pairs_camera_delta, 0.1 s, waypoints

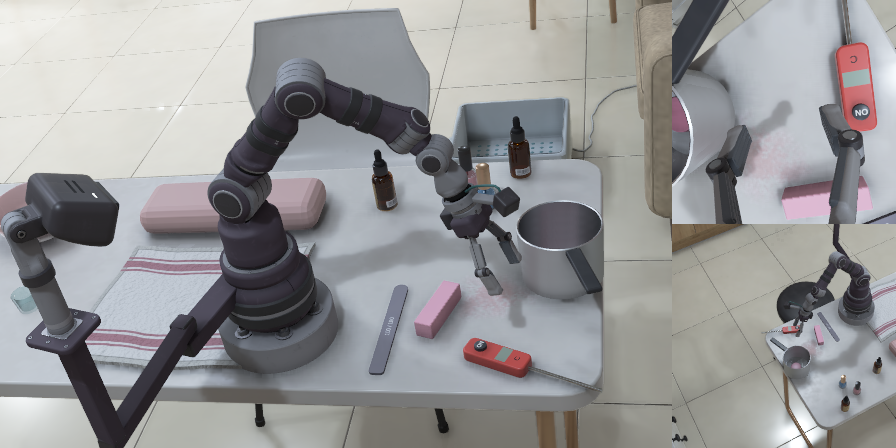R 219 60 1282, 51 77 38, -49 62 -61, 53. Camera 908, -19 -81 -56

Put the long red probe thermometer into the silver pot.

position x=-33 y=+58 z=-15 rotation rx=+0.8 ry=+2.2 rz=+3.0 grip=+1
